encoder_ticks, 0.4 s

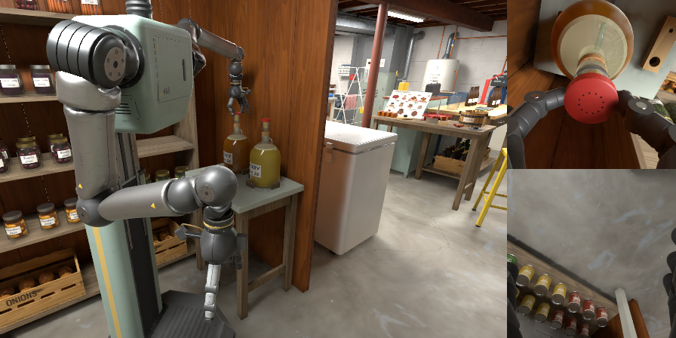R joints -15 -3 13 129 1 -114 -104, 343 -305 143, 0 0 -100, 0 100 0, 126, tips 0 -75 145, 23 74 147, 0 74 147, -23 74 147. L joints 44 124 -76 84 -65 27 120, 122 766 341, 1 0 -100, -49 -87 -1, 36, tips 0 27 143, 23 -78 145, 0 -26 145, -23 -78 145. Torso joints 786. Base. Camera 491 -758 586, -16 92 -35, 98 18 1
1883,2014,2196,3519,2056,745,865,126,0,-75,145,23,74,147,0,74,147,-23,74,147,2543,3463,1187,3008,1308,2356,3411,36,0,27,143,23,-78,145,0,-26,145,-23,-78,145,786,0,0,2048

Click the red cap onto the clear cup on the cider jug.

1884,2014,2196,3520,2056,743,865,126,0,-75,145,23,74,147,0,74,147,-23,74,147,2536,3463,1195,3006,1300,2362,3407,25,0,28,143,23,-78,145,0,-27,145,-23,-79,145,785,0,0,2048
